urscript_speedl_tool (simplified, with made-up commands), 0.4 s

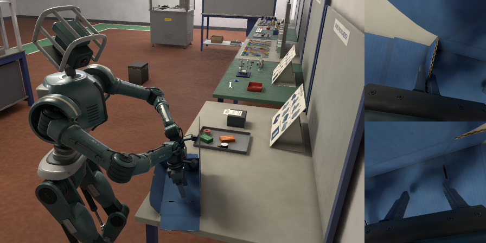R 20 873 1172, 27 96 -2, -9 1 -100, 75. L 39 879 1358, 37 93 -1, -2 -1 -100, 2. Base. Camera 903, 1 42 91, 100 -1 0

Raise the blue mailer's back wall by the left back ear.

right: speedl(in_tool([0.024, 0.137, -0.071, 0.04, 0.22, -0.11]), a=5)
right: rq_move(104)
left: speedl(in_tool([0.000, 0.000, 0.000, 0.00, 0.00, 0.00]), a=5)
left: rq_move(248)
set_base([0.000, 0.000, 0.000])
